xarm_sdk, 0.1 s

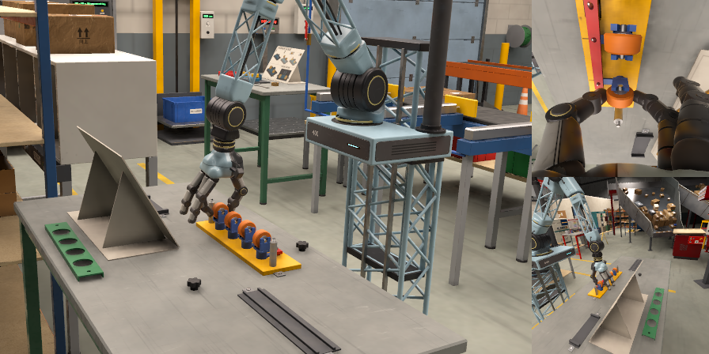R 554 52 72, 1 -10 -99, 100 2 0, 37, tips 0 -32 175, 30 95 176, 0 28 178, -30 95 176. Base. Camera 1297 1668 645, -47 -85 -26, -88 47 3
arm.set_servo_cartesian([553.5, 52.1, 72.2, 179.8, 6.0, 91.0])
arm.set_gripper_position(209)
arm.move_thumb(0.0, -32.4, 175.2)
arm.move_index(30.3, 95.4, 175.9)
arm.move_middle(0.0, 28.4, 177.5)
arm.move_ring(-30.3, 94.7, 175.8)
base.move(0.0, 0.0, 0.0)

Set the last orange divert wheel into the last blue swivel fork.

arm.set_servo_cartesian([552.9, 51.5, 68.0, 179.7, 6.0, 91.0])
arm.set_gripper_position(127)
arm.move_thumb(0.0, -18.9, 171.4)
arm.move_index(30.3, 95.2, 176.0)
arm.move_middle(0.0, 7.5, 171.1)
arm.move_ring(-30.3, 94.3, 175.9)
